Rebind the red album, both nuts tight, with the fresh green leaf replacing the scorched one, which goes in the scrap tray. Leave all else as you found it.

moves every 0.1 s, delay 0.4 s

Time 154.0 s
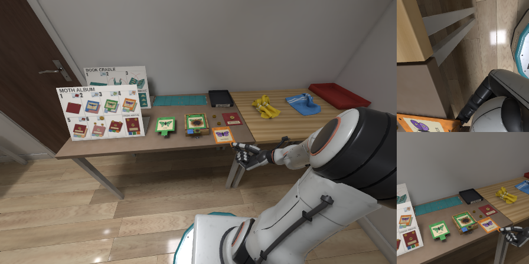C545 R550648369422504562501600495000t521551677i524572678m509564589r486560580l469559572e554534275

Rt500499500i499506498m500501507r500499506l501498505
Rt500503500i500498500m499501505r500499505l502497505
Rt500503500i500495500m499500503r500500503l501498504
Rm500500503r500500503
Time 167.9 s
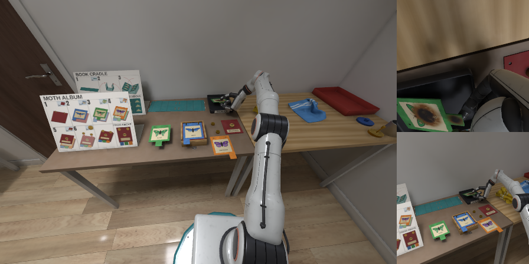C545 R542629459425531559505591459007t521546677i522587678m509562606r486557594l470555584e559576331

hold
R501497494
R501496488t500502500i500498500
R501494485t500504499i500497499m500500499
R501492485t500501500i500499500m499500500
R501483485t500503499i500497499m500500499
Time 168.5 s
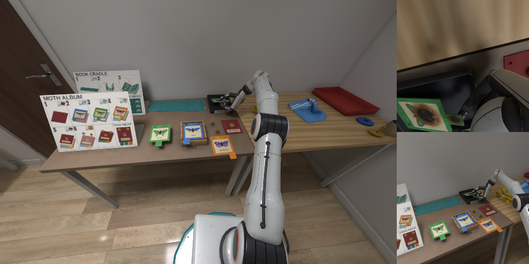C545 R542629459425531559505591459007t521546677i523587678m508562606r486557594l470555584e559575331

R501473485t500507498i501493498m500500496r500500496l501501497
R501468485t500499500i500500501m500500501r499500500l501500501
R501470486t500501500i501500500m500500501l500500501
R500478490t501504499i501496499m500500498r500501498l500501498
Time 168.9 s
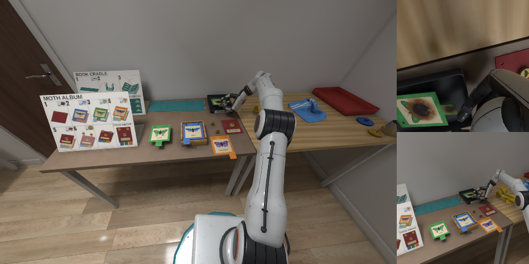C545 R543626453425531559505591459003t522549676i523585678m508562605r486557594l470555584e558566325

R500486494t500497501i500502500m500500501r500500501l500500501
hold
R499497499i499505502l500500502
R499499499l501500500
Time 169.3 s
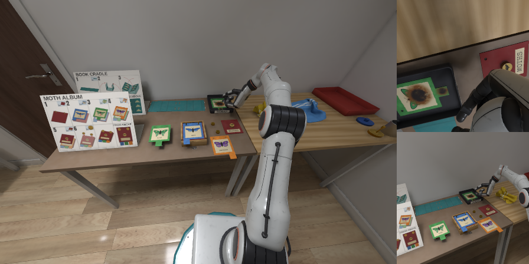C545 R543614448426531559505591459000t522551676i524583677m508562605r485557593l470555584e557560320

hold
Ri499500500 B499500500
Rm501500500 B490502500
Ri499500500 B475504500
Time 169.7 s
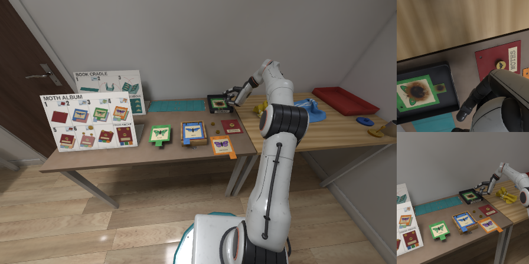C545 R543612447425531559505591459004t521548677i524585678m508562606r486557594l469556584e557560319

Ri499500500 B462506500
B458506500
B465506500
B479504500
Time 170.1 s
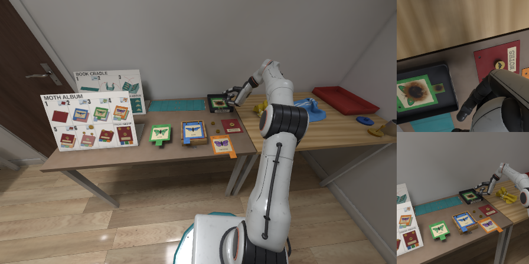C545 R543612446425531558505591459004t521548677i523585679m509562606r486557594l470555584e557560319

hold
hold
hold
hold
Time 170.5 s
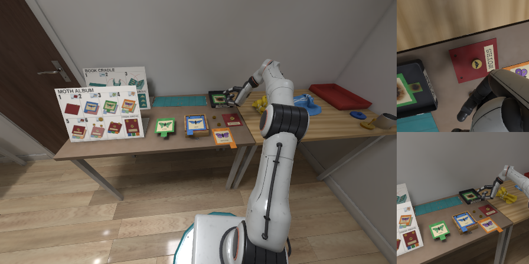C544 R543611447425531559505591459004t521548677i522585679m509562606r486557594l470555584e558560320

hold
R491499490501500499500
R481500481501499498500
R471499472501499497500
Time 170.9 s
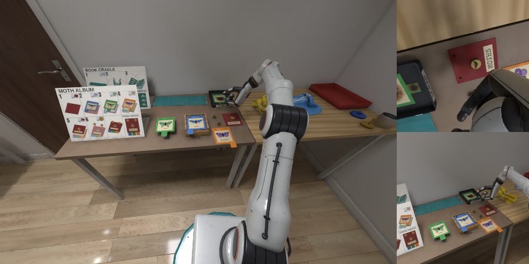C545 R543612447425531559505591459004t521548677i522585679m509562606r486557594l470555584e557560319

R466499466501499497500
R462499463502499496500
R462499463501499496500
R462499463501498496500
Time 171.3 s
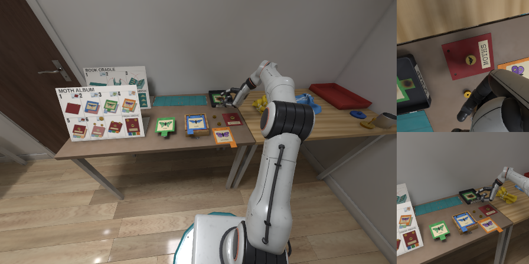C545 R536612440426532559508592461004t521548677i522585679m509562606r486557594l470555584e553551311

R463500463501498496500
R463500463501498496500
R463499463500498496500
R463499463501498497500
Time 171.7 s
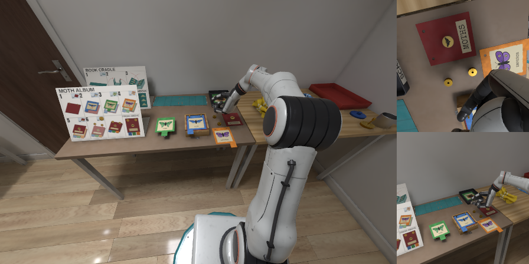C545 R519612424427533559513592464004t521548677i522585679m509562606r486557594l470555584e544539294

R463499463501498497500
R463500463501498496500
R463499464501498496500
R462499463501498497500
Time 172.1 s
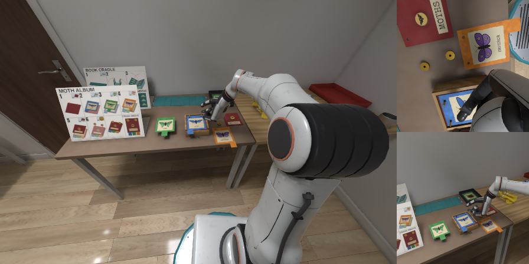C545 R503613408428535559519593467004t521548677i522585679m509562606r486557594l470555584e539533277

R462500462501498497500
R463500463501498497500
R463500463501498497500
R463505467501498497500
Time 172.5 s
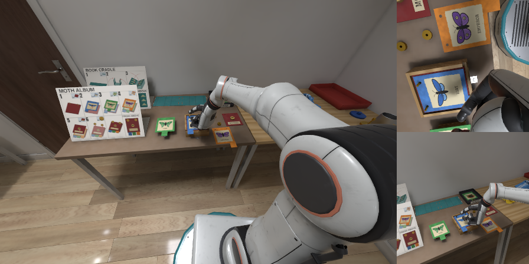C545 R486613393429538559524592470004t521548677i522585679m509562606r486557594l470555584e538531263

R462512471501498497500
R463524479501498498500
R468533488
R474539496
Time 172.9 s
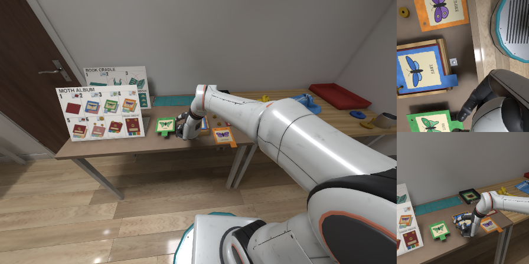C545 R469614377430540559530592473004t521548677i522585679m509562606r486557594l470555584e541531253

R480536501
R488527502
R494516502
R499507501
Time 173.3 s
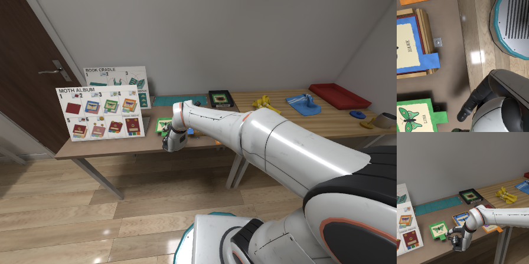C545 R455628371430541559532591475004t521548677i522585679m509562606r486557594l470555584e538531259

R501502501
hold
hold
R501499500
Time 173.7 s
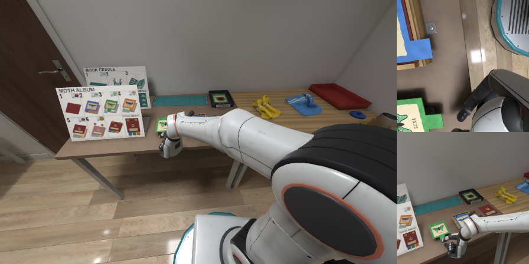C545 R450636372430541558532591475004t521548677i522585679m509562606r486557594l470555584e534531264

hold
R501499500
R502499501
hold
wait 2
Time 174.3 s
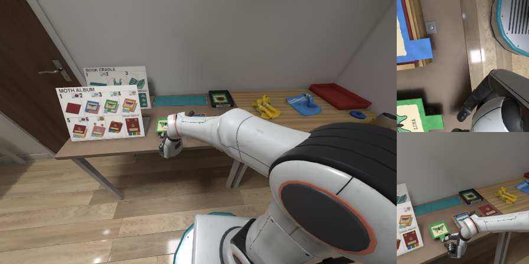C545 R451636372429541558532591474004t521548677i522585679m509562606r486557594l470555584e534531264

R500502509
R500504519500501500500
R500504521
R500502517
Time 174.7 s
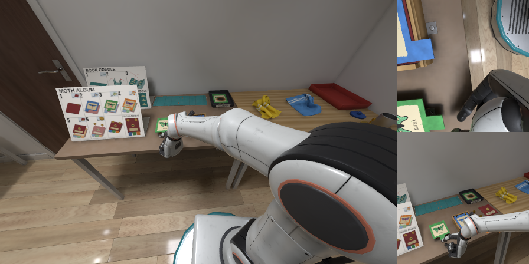C545 R451636372429541558532591474004t521548677i522585679m509562606r486557594l470555584e534531264

R500500514
R500499511
R501498506
R501499501
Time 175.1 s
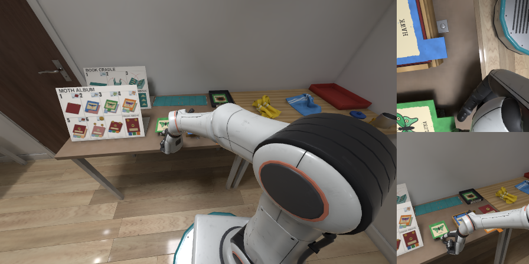C545 R450638380430541558532591474004t521548677i522585679m509562606r486557594l470555584e530532271

hold
Rt500503500i500496500
Rt500505500i501494500
Rt500505500i501494500
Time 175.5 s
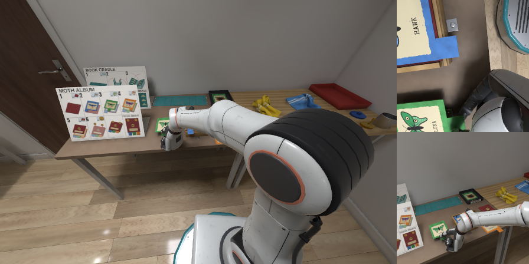C545 R450638384430541558532591474004t521548677i522585679m509562606r486557594l470555584e529533273

Rt500505500i501493500
Rt499504500i500494500
Rt499504500i500495499
Rt500503499i500495498m500500499r500500499
Rt501509497i501491497m500500497r500500497l500500498
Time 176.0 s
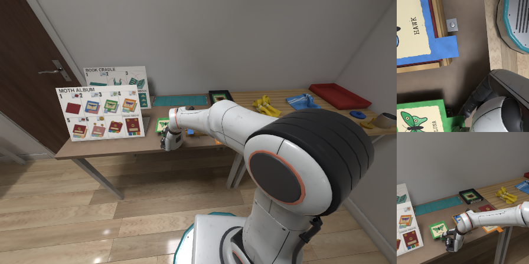C545 R450638384430541558532591474000t522553677i523579679m509562606r486557594l470555584e529533273

Rt501513495i502487495m500499495r500500496l501500496
Rt502514495i503486495m500500495r500500496
Rt502515495m500500495r500500496l501501496
Rm500500495r500500496l501501496
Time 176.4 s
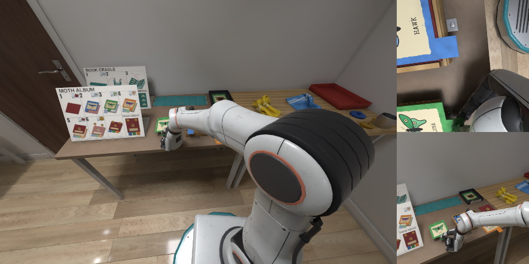C545 R450638384430541558532591474000t521554677i523575678m509562605r486557593l470555584e529533273

Rm500500496r500501496
Rm500500496r500501496l500501497
Rm500500496r500501496l500501497
R501500499501500501500m500500496r500501496l500501497
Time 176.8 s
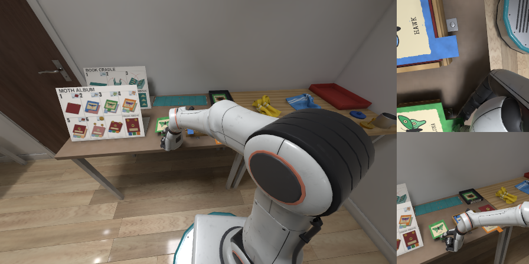C545 R450638384430541558532591474000t522555676i525574678m509561598r486557588l470556578e529533273

R501499499504500505500m500501496r500501497l500501497
R501499499507500509500
R502498498508499510500m500502498r499502498l500501499
R502497498507499508500
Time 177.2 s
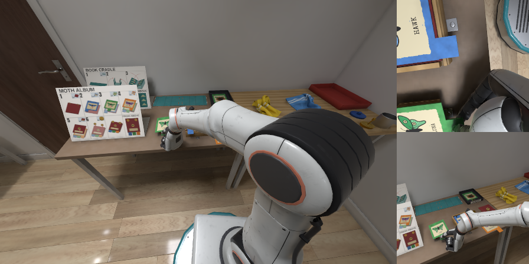C545 R450638384430540559531592475000t522555676i525574678m509561593r486558583l470558575e529533273

R502496499506500507500
R502496499506500507500r500502499
R502496499506500507500
R502496499506500507500
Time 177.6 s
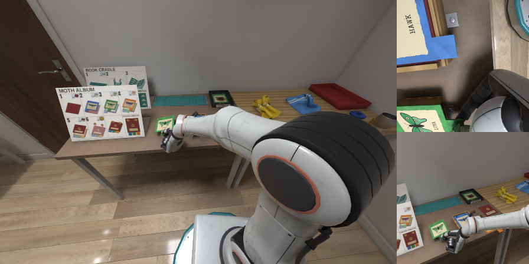C545 R450637383425525562519597484000t522555676i525574678m509564590r486559580l469559573e532532270

R502495499505500506500
R501493499506499506500
R501488500507499508500
R502487500506500507500
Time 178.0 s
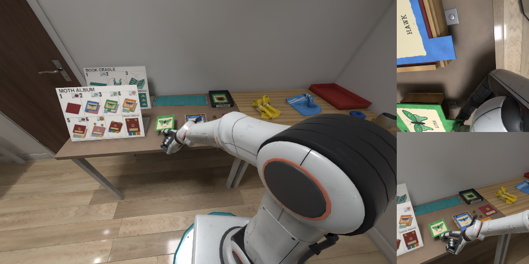C545 R450635384424512564509599493000t522555676i525574678m509564589r486561580l469559573e533532269

R502492500504500504500
hold
R501499500500500500500
hold
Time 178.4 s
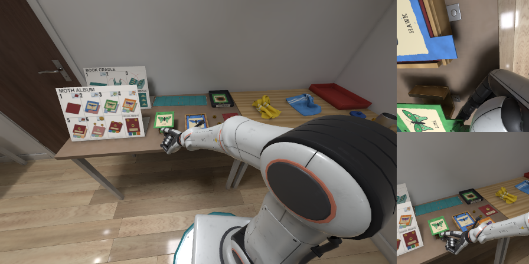C545 R450630384423499564499600501000t522555676i525574678m509564589r486561580l469559573e533532268

hold
hold
R507489499
R517480500499500500500t503515495i501488496
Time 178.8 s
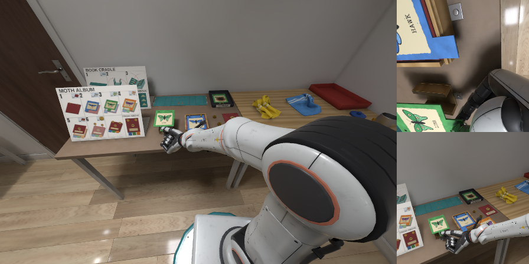C545 R450630384423497564498600502000t522555676i525574678m509564589r486561580l469559573e533532268

R533483501497499499500
R546493503495499498500
R554498503495499498500
R557499503495499498500
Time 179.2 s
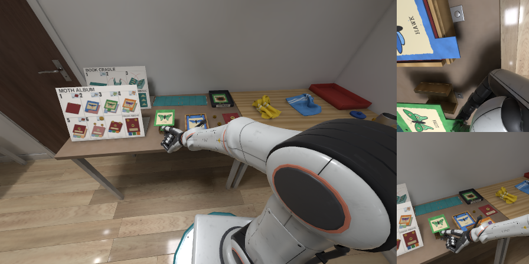C545 R454626384423498564498600502000t522555676i524574678m509564589r486561580l469559573e536531264

R556500503494499499500
R555499503494500499500
R549500503495500498500
R540502502497499498500
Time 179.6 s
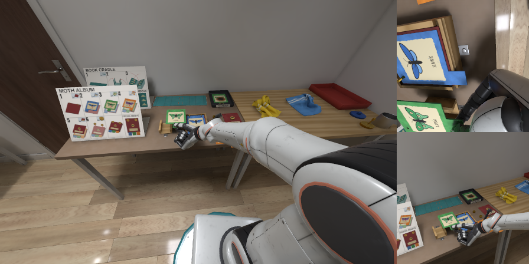C545 R475624384422505562501600494000t522555676i524574678m509564589r486561580l469559573e539531258

R525507502498500499500
R512510501
R504507501
hold
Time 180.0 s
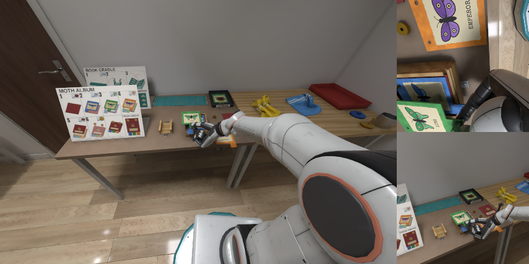C545 R495625385421511560503599486000t522555676i524574678m509564589r486561580l469559573e539531259

R501500499
R500500499
hold
R500500499502501499500
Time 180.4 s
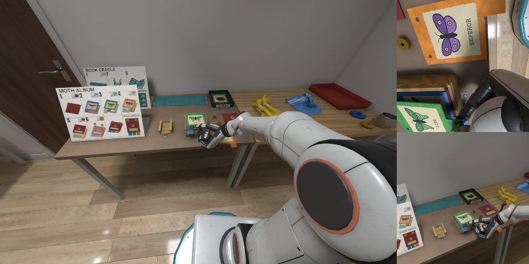C545 R499628386421512561503599485000t522555676i524574678m509564589r486561580l469559573e539531261

R499501499504502498500
R499502499504502498500
R500503499503502499500
R501503499
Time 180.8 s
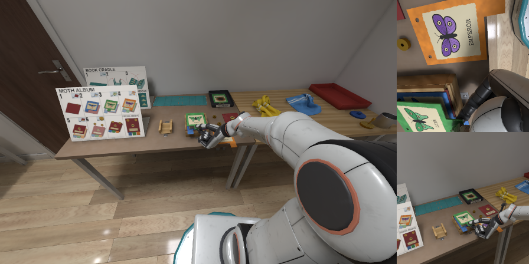C545 R499628385422511561504599486000t522555676i524574678m509564589r486561580l469559573e539531260

hold
hold
hold
hold
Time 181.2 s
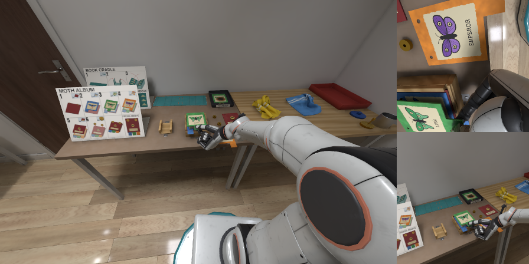C545 R498629385424510564506599491000t522555676i524574678m509564589r486561580l469559573e539531259

hold
R499499500
hold
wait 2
R501499499501499499500
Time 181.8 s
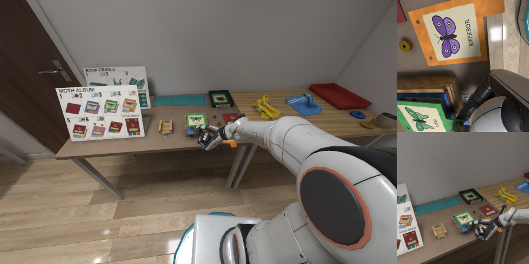C545 R498629386424510564506599491000t522555676i524574678m509564589r486561580l469559573e539531259

R501499500502499499500
R501499500
hold
hold
hold
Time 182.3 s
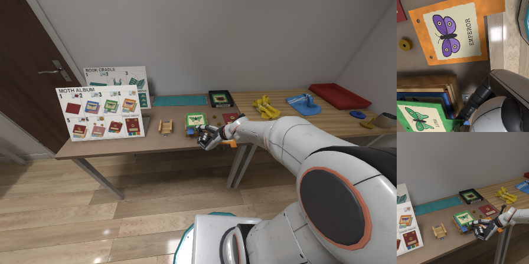C545 R498629386423510563506599492000t522555676i524574678m509564589r486561580l469559573e539531259

R501500500
R502501500500500501500
R502502500
R501503499
R500503499
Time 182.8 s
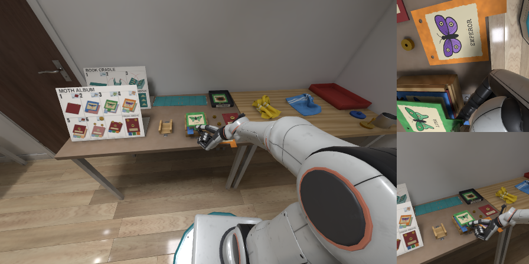C545 R498629386423510563507599492000t522555676i524574678m509564589r486561580l469559573e539531259

R500504499499500500500
R500506500498500500500
R501507500498500500500
R501505500
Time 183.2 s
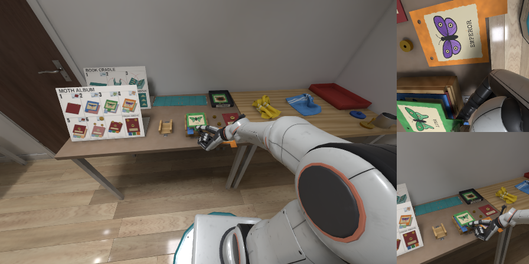C545 R499631386423509563506600492000t522555676i524574678m509564589r486561580l469559573e539531260

hold
hold
hold
Rt501508498i501494498
